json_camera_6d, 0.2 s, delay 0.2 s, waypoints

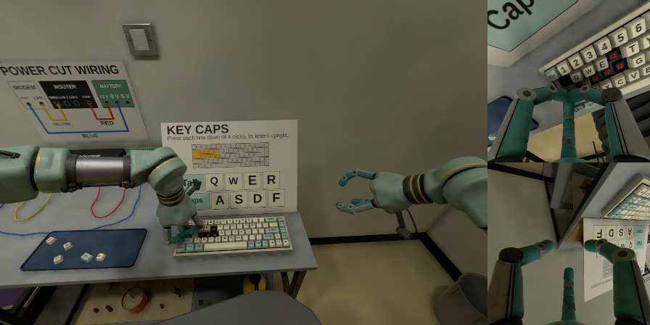R 284 93 548, -44 23 87, -84 -45 -31, 56, tips 0 -36 147, 31 18 147, -31 18 146. L -168 202 563, 0 80 60, 100 -4 4, 0, tips 0 7 133, 7 -4 133, -7 -4 133. Base. Camera 534, 0 -80 -60
{"right": {"position": [0.284, 0.093, 0.548], "rotation": [-0.314, 0.864, -0.393, -0.841, -0.445, -0.307], "gripper": 0.056, "thumb": [0.000, -0.036, 0.147], "index": [0.031, 0.018, 0.147], "middle": [-0.031, 0.018, 0.146]}, "left": {"position": [-0.168, 0.202, 0.563], "rotation": [-0.059, -0.601, 0.797, 0.998, -0.038, 0.045], "gripper": 0.000, "thumb": [0.000, 0.007, 0.133], "index": [0.007, -0.004, 0.133], "middle": [-0.007, -0.004, 0.133]}, "base": [0.000, 0.000, 0.000]}

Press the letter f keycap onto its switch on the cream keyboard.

{"right": {"position": [0.283, 0.093, 0.547], "rotation": [-0.313, 0.862, -0.398, -0.841, -0.446, -0.305], "gripper": 0.056, "thumb": [0.000, -0.036, 0.147], "index": [0.031, 0.018, 0.147], "middle": [-0.031, 0.018, 0.146]}, "left": {"position": [-0.268, 0.182, 0.523], "rotation": [0.012, -0.765, 0.644, 0.999, 0.028, 0.015], "gripper": 0.022, "thumb": [0.000, 0.019, 0.133], "index": [0.016, -0.009, 0.132], "middle": [-0.016, -0.009, 0.132]}, "base": [0.000, 0.000, -0.001]}
